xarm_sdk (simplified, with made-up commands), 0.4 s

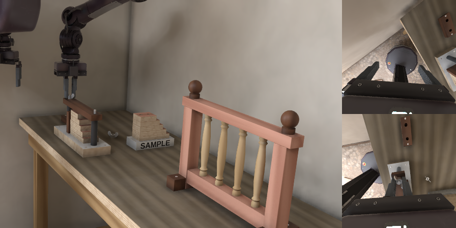R 336 -110 156, 0 0 -100, 75 -66 0, 16. L 272 144 179, 0 -1 -100, 24 -97 1, 110. Base. Camera -1164 -1055 540, 91 33 -24, 35 -93 7
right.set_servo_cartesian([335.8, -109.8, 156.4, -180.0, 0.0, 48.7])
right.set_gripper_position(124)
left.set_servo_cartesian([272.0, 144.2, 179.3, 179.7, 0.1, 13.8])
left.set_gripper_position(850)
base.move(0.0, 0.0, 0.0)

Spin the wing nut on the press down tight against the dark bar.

right.set_servo_cartesian([336.0, -109.5, 156.7, -179.9, 0.0, 8.4])
right.set_gripper_position(1)
left.set_servo_cartesian([271.6, 144.3, 179.2, 179.7, 0.0, 13.8])
base.move(-0.1, 0.0, 0.0)
